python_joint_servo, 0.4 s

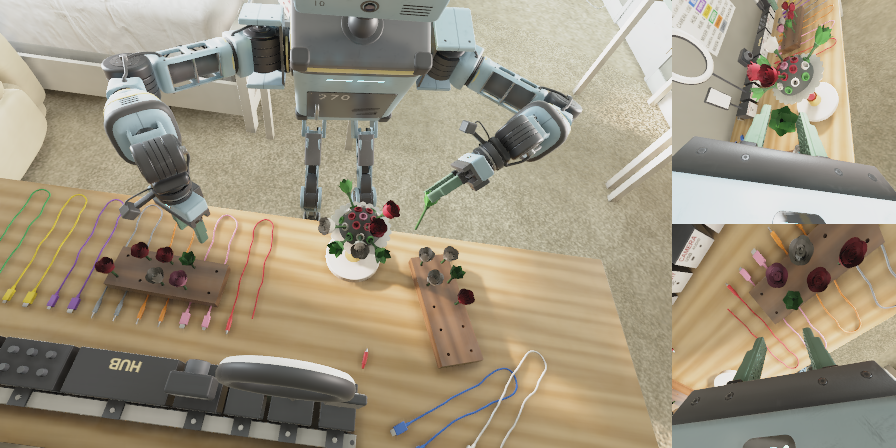R joints 133 58 -90 89 -87 94 68, 569 -383 195, 11 1 -99, -60 -80 -8, 51. L joints 106 60 -58 117 105 -53 -70, 519 144 263, 33 -79 -52, -70 17 -70, 37. Torso joints 350. Base. Camera 961 -135 880, -51 8 -86, 5 100 7
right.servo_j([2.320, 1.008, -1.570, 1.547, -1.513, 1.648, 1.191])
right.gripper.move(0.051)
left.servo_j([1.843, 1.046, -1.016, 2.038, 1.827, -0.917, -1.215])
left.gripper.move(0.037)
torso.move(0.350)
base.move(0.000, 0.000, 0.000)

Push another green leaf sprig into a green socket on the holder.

right.servo_j([2.254, 0.857, -1.610, 1.051, -1.565, 1.676, 1.089])
left.servo_j([1.662, 1.104, -0.959, 2.293, 1.779, -0.690, -1.491])
left.gripper.move(0.031)
